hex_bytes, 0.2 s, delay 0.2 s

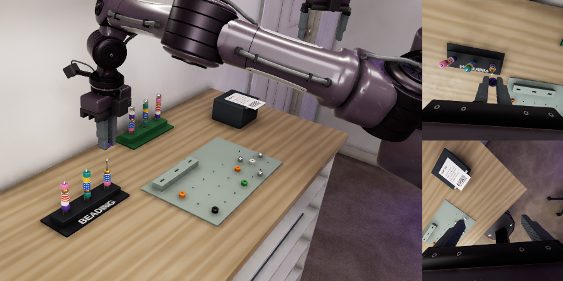R 346 300 1258, 0 100 0, 97 0 24, 110. L -177 483 850, 0 100 0, 46 0 89, 14. Base. Camera 1509, 5 47 88, 99 -11 0

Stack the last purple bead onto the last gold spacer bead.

8018058008008008000007FE7FC8A8800800800FF9800800800
